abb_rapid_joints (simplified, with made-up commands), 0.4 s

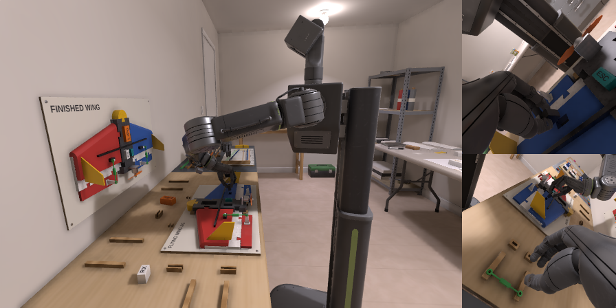R joints 81 57 -95 74 127 -77 -96, 506 -304 118, 0 0 -100, -25 97 0, 18, tips 13 24 105, 20 54 105, 5 54 105, -9 33 55, -18 33 50. L joints 78 28 -106 87 133 -76 -119, 378 43 70, -16 -24 -96, 93 30 -23, 8, tips 13 -27 105, 20 -47 106, 5 -47 106, -8 -34 50, -18 -34 45. Torso joints 789. Base. Camera 51 915 426, 33 -92 -23, -94 -33 -3
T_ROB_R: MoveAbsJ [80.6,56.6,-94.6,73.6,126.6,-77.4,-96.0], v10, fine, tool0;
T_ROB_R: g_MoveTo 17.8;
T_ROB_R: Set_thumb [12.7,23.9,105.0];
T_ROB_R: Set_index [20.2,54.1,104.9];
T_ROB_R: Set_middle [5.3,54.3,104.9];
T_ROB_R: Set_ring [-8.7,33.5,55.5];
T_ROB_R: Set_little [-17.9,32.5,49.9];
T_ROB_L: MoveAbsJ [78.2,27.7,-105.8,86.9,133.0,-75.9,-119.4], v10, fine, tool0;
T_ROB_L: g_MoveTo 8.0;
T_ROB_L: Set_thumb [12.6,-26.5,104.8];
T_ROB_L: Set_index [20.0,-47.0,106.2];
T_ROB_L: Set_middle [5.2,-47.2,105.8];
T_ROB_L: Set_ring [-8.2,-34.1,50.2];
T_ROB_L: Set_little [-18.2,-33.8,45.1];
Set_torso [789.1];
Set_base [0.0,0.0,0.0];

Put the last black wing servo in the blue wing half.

T_ROB_R: g_MoveTo 18.0;
T_ROB_R: Set_thumb [12.7,23.3,105.1];
T_ROB_R: Set_middle [5.3,54.4,104.9];
T_ROB_R: Set_ring [-8.8,33.4,55.5];
T_ROB_R: Set_little [-17.9,32.9,49.1];
T_ROB_L: MoveAbsJ [78.2,26.4,-107.6,85.7,133.5,-75.6,-121.2], v30, fine, tool0;
T_ROB_L: g_MoveTo 0.0;
T_ROB_L: Set_thumb [13.5,-36.1,102.0];
T_ROB_L: Set_index [18.9,-41.9,104.5];
T_ROB_L: Set_middle [4.6,-42.7,103.9];
T_ROB_L: Set_ring [-8.3,-33.4,50.9];
T_ROB_L: Set_little [-18.0,-33.8,45.0];
